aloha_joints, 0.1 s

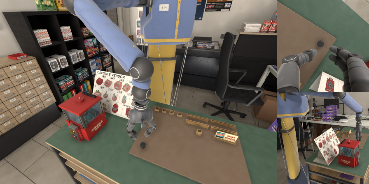R joints 87 30 -120 84 -59 0 -130, 817 -220 114, 0 -2 -100, 9 -100 2, 38, tips 0 -31 177, 15 29 178, -15 30 178. Torso joints 938. Base. Camera 1244 -208 650, -84 -4 -55, -3 100 -2
[1.520, 0.518, -2.095, 1.466, -1.037, -0.004, -2.273, 0.25, 0.000, -0.031, 0.177, 0.015, 0.029, 0.178, -0.015, 0.030, 0.178, 0.938, 0.000, 0.000, 0.000]

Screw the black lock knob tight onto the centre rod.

[1.484, 0.487, -2.111, 1.419, -0.989, -0.011, -2.287, 0.25, 0.000, -0.031, 0.176, 0.015, 0.030, 0.178, -0.015, 0.030, 0.178, 0.940, 0.000, 0.000, 0.000]
